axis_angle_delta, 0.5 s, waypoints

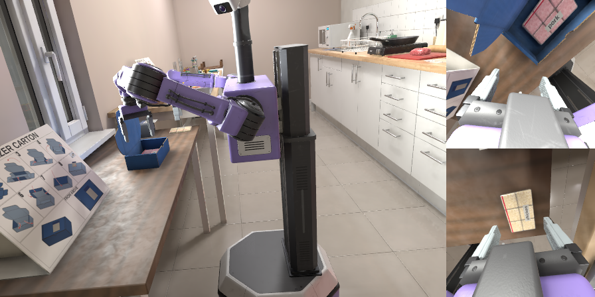R 435 -546 88, 0 0 -100, 6 -100 0, 94. L 471 20 153, 0 0 -100, -86 -51 0, 87. Base. Camera 66 1115 453, 8 -94 -33, -99 -4 -12

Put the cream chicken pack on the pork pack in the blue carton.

right position: 0.0 -0.2 -7.3; rotation: 0.49 0.08 0.87 0.7
left position: 0.0 0.0 0.0; rotation: -0.74 0.55 -0.38 0.1
base: 0.0 0.0 0.0
